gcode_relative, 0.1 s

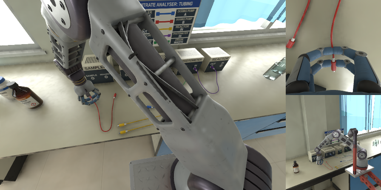R 745 413 26, -3 -7 -100, -50 86 -5, 0, tips 18 -5 128, 18 4 128, -18 11 127, -18 -11 128. Base. Head -9 49. Camera 304 178 538, 65 -10 -75, -15 -99 0

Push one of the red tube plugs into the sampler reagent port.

G91 G1 X0.4 Y-0.6 Z11.3 A0.2 B0.6 C0.0 S0.0
